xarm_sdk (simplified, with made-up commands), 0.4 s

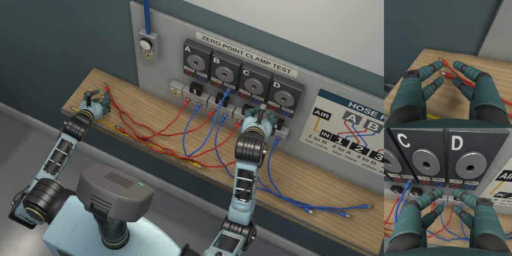R 590 -175 324, 84 11 -53, 13 -99 0, 17, tips 19 -17 131, 19 17 131, -19 17 131, -19 -17 131. L 575 422 62, 89 18 -41, 20 -98 0, 17, tips 19 17 131, 19 -16 131, -19 -16 131, -19 17 131. Base. Camera -240 -322 1559, 48 22 -85, 44 -90 2
right.set_servo_cartesian([589.8, -174.8, 324.5, 179.8, -58.0, 7.4])
right.set_gripper_position(130)
right.move_thumb(18.6, -16.7, 130.8)
right.move_index(18.6, 16.5, 131.0)
right.move_middle(-18.6, 16.9, 130.9)
right.move_ring(-18.6, -16.5, 131.0)
left.set_servo_cartesian([575.4, 422.4, 62.0, -179.6, -65.9, 11.0])
left.set_gripper_position(128)
left.move_thumb(18.6, 16.6, 131.0)
left.move_index(18.6, -16.5, 130.8)
left.move_middle(-18.6, -16.4, 131.0)
left.move_ring(-18.6, 16.9, 130.9)
base.move(0.0, 0.0, 0.0)

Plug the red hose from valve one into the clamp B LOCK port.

right.set_servo_cartesian([590.5, -174.6, 324.1, 179.8, -58.0, 7.4])
right.set_gripper_position(131)
right.move_index(18.6, 16.9, 130.7)
right.move_middle(-18.6, 17.0, 130.6)
left.set_servo_cartesian([638.2, 434.6, 36.3, -180.4, -65.8, 11.0])
left.move_ring(-18.6, 17.4, 130.8)
